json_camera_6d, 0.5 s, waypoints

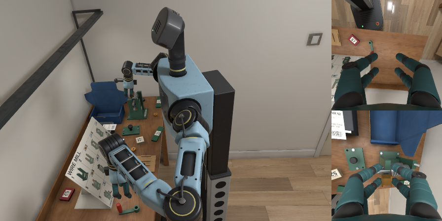R -247 -113 1651, -8 65 75, -2 -76 65, 18, tips 19 -17 131, 19 17 131, -19 18 131, -19 -18 131. L -151 290 905, 9 80 59, 4 59 -81, 37, tips 19 27 131, 19 -26 131, -19 -26 131, -19 26 131. Base. Camera 1897, -8 -80 -59
{"right": {"position": [-0.247, -0.113, 1.651], "rotation": [-0.997, -0.037, -0.071, -0.018, -0.758, 0.653], "gripper": 0.018, "thumb": [0.019, -0.017, 0.131], "index": [0.019, 0.017, 0.131], "middle": [-0.019, 0.018, 0.131], "ring": [-0.019, -0.018, 0.131]}, "left": {"position": [-0.151, 0.290, 0.905], "rotation": [0.995, -0.098, -0.018, 0.043, 0.589, -0.807], "gripper": 0.037, "thumb": [0.019, 0.027, 0.131], "index": [0.019, -0.026, 0.131], "middle": [-0.019, -0.026, 0.131], "ring": [-0.019, 0.026, 0.131]}, "base": [0.000, 0.000, 0.000]}

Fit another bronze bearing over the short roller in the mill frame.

{"right": {"position": [-0.244, -0.105, 1.671], "rotation": [-0.996, -0.080, -0.039, 0.036, -0.767, 0.641], "gripper": 0.018, "thumb": [0.019, -0.017, 0.131], "index": [0.019, 0.017, 0.131], "middle": [-0.019, 0.007, 0.128], "ring": [-0.019, -0.007, 0.127]}, "left": {"position": [-0.151, 0.290, 0.905], "rotation": [0.995, -0.098, -0.019, 0.043, 0.589, -0.807], "gripper": 0.037, "thumb": [0.019, 0.027, 0.131], "index": [0.019, -0.026, 0.131], "middle": [-0.019, -0.027, 0.132], "ring": [-0.019, 0.026, 0.131]}, "base": [0.000, 0.000, 0.000]}
